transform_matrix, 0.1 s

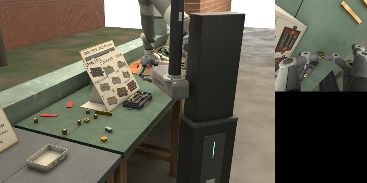R 541 20 886, 0 -6 -100, -19 -98 6, 12, tips 0 -19 157, 30 104 172, 0 16 159, -30 104 172. Base. Camera -1080 676 1462, 88 -31 -35, -33 -94 0
matrix: 0.982 -0.191 -0.004 0.541 -0.191 -0.980 -0.059 0.020 0.007 0.059 -0.998 0.886; gripper: 0.012; thumb: 0.000 -0.019 0.157; index: 0.030 0.104 0.172; middle: 0.000 0.016 0.159; ring: -0.030 0.104 0.172
base: 0.000 0.000 0.000

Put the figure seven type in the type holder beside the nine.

matrix: 0.941 -0.338 -0.013 0.499 -0.338 -0.940 -0.036 0.050 0.000 0.038 -0.999 0.904; gripper: 0.000; thumb: 0.000 -0.015 0.155; index: 0.030 0.099 0.175; middle: 0.000 0.006 0.155; ring: -0.030 0.099 0.174
